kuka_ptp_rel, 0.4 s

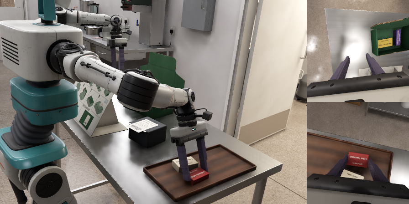R joints 103 93 -122 113 -118 83 -60, 318 -561 25, -3 -37 -93, -100 7 0, 75. L joints 109 36 -112 65 -64 84 -154, 578 260 183, 0 -14 -99, 1 -99 14, 62. Torso joints 385. Base. Camera -368 -1053 573, 65 68 -34, 74 -67 7

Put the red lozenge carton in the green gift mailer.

R: PTP_REL {A1 1.00, A2 0.93, A3 2.09, A4 1.05, A5 0.80, A6 2.72, A7 -1.39}
R: GRIP(71.8)
L: PTP_REL {A1 0.02, A2 0.08, A3 0.00, A4 0.11, A5 -0.01, A6 -0.03, A7 0.01}
